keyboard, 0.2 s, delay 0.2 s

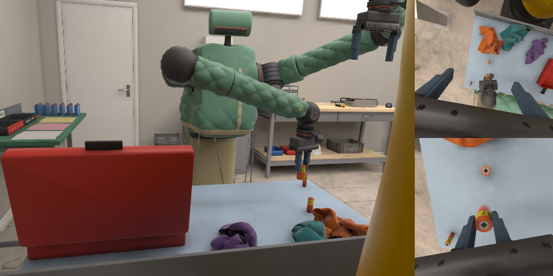R 373 361 1123, 0 100 -1, -87 0 -49, 29. L 488 -48 950, 0 100 0, -97 0 -22, 110. Base. Camera 504, 1 22 97, 100 -4 0

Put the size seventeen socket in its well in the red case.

R> a44 r4 s12 e2 x10 L> d1
